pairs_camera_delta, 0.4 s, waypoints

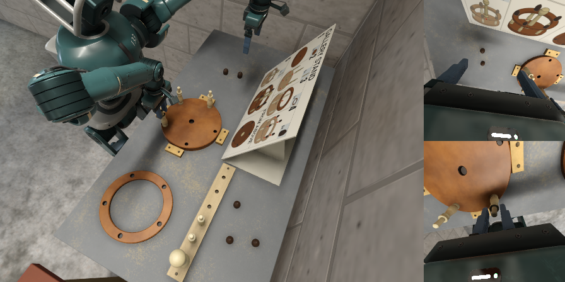R -188 -109 867, -3 49 87, -43 78 -46, 25. L 152 -379 873, -3 49 87, -44 78 -45, 110. Base. Camera 820, 2 -49 -87

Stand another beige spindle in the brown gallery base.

R: position x=+6 y=-6 z=-33 rotation rx=+0.0 ry=+0.2 rz=+0.4 | L: position x=+0 y=+0 z=+0
